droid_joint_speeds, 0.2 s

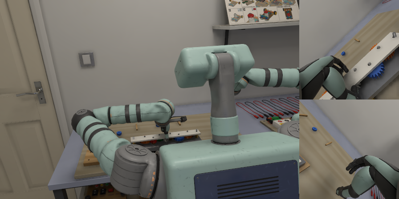R joints 118 85 -76 129 -129 95 -134, 499 -194 989, 0 0 -100, 100 -1 0, 46, tips 13 10 105, 20 69 105, 6 69 106. L joints 98 58 -65 134 96 -112 134, 473 74 901, 2 -9 -100, -100 1 -2, 25, tips 13 -12 91, 14 -63 92, 5 -38 53. Torso joints 125. Base. Camera -299 228 1382, 93 -11 -36, -14 -99 -6

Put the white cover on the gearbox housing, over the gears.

[0.00, 0.00, 0.00, 0.01, 0.00, 0.00, 0.00, 0.43, 0.000, 0.000, 0.000, 0.000, 0.000, 0.000, 0.000, 0.000, 0.000, 0.02, 0.02, 0.01, 0.01, 0.02, 0.00, 0.00, 0.60, -0.001, 0.019, 0.005, -0.005, -0.030, -0.001, 0.000, 0.000, 0.005, 0.000, 0.000, 0.000, 0.00]
